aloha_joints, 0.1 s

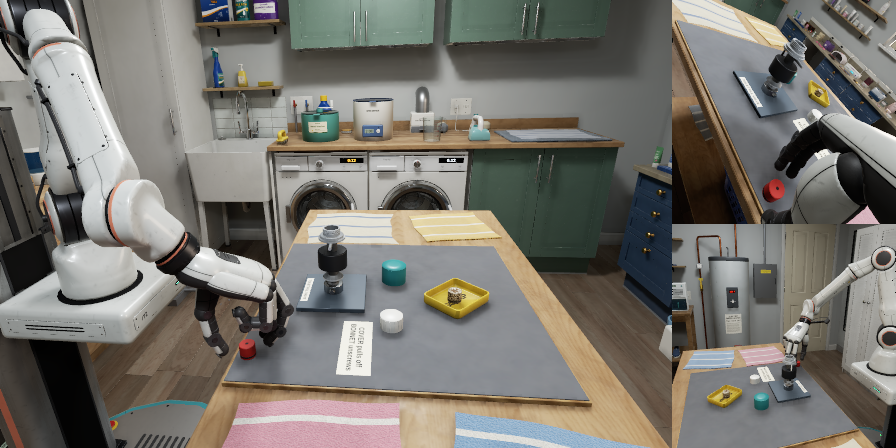R joints 43 7 126 35 58 -127, 460 -184 909, 0 0 -100, 83 55 0, 56, tips 21 27 177, 33 104 178, 9 105 178, -14 57 94, -31 56 85. Torso joints 486. Camera 698 -741 1331, -12 93 -35, 99 12 -3
[0.745, 0.120, 2.206, 0.615, 1.007, -2.213, 0.41, 0.021, 0.027, 0.177, 0.033, 0.104, 0.178, 0.009, 0.105, 0.178, -0.014, 0.057, 0.094, -0.031, 0.056, 0.085, 0.486]

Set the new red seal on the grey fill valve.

[0.743, 0.132, 2.217, 0.640, 0.984, -2.232, 0.27, 0.021, 0.036, 0.177, 0.033, 0.091, 0.178, 0.009, 0.093, 0.178, -0.014, 0.057, 0.094, -0.030, 0.056, 0.085, 0.486]
